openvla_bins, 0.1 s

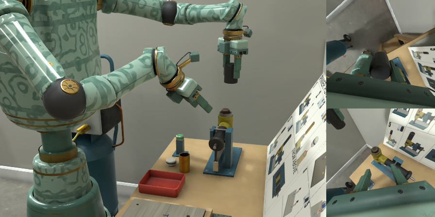R 111 -9 1130, 63 55 56, 52 24 -82, 56. L 240 -123 1348, 2 95 31, 47 27 -84, 46. Base. Camera 1337, -3 -95 -31

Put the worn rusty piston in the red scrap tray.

143 123 139 128 126 128 130 128 128 128 128 128 128 84 128 128 128
